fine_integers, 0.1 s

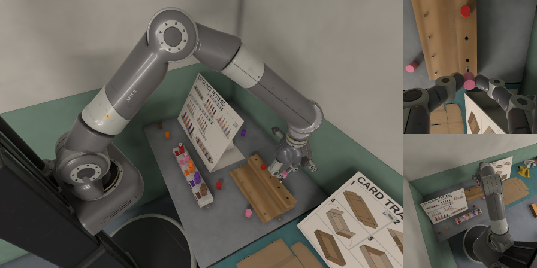R 560 -371 167, 6 -3 -100, 91 -41 7, 13, tips 0 -20 175, 30 109 170, 0 17 178, -30 104 173. Base. Camera 47 -483 831, 47 51 -72, 71 -70 -3
56045,-37054,16740,25938,16661,518,1335,0,-2013,17549,3034,10881,16978,0,1652,17774,-3034,10369,17297,0,0,0

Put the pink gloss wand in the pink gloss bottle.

54548,-35859,19426,24493,18769,591,9,0,-1096,17202,3034,10898,16984,0,243,17148,-3034,10893,16888,4,-4,-4
